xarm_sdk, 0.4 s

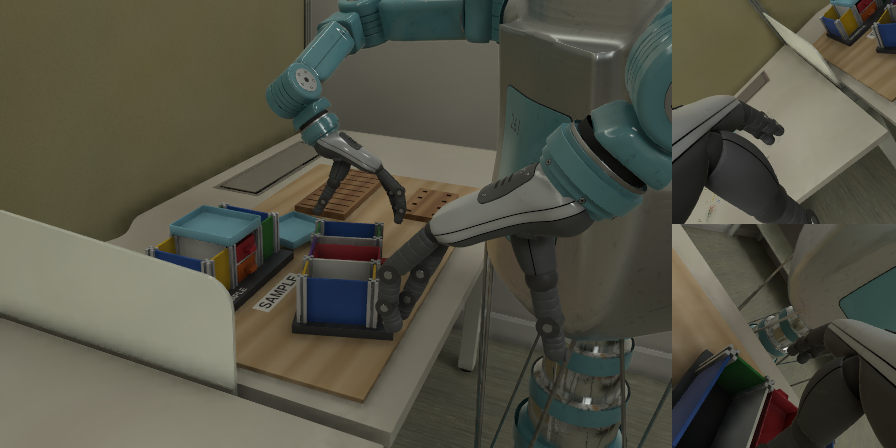R 329 -184 884, 1 16 -99, -94 33 4, 96, tips 15 -22 118, 21 112 121, 4 113 121. L 329 362 1021, 0 0 -100, -87 50 0, 96, tips 15 12 123, 21 -106 124, 4 -106 125. Base. Camera 482 743 1278, -11 -91 -40, -99 12 2
right.set_servo_cartesian([328.7, -183.7, 884.0, 177.4, 8.6, -110.0])
right.set_gripper_position(850)
right.move_thumb(15.1, -21.6, 117.6)
right.move_index(20.9, 111.7, 120.8)
right.move_middle(4.1, 113.5, 121.2)
left.set_servo_cartesian([328.7, 361.7, 1021.5, 179.8, -0.1, -120.1])
left.set_gripper_position(850)
left.move_thumb(15.2, 12.0, 123.1)
left.move_index(21.2, -105.7, 124.2)
left.move_middle(4.1, -106.2, 125.3)
base.move(0.0, 0.0, 0.0)

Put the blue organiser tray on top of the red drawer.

right.set_servo_cartesian([373.5, -272.3, 882.9, 178.9, 4.5, -120.3])
right.move_thumb(15.1, -20.7, 117.0)
right.move_index(20.9, 106.3, 122.4)
right.move_middle(4.2, 108.8, 123.3)
left.set_servo_cartesian([328.7, 361.8, 1021.5, 179.7, -0.1, -120.1])
base.move(-0.1, 0.0, 0.0)
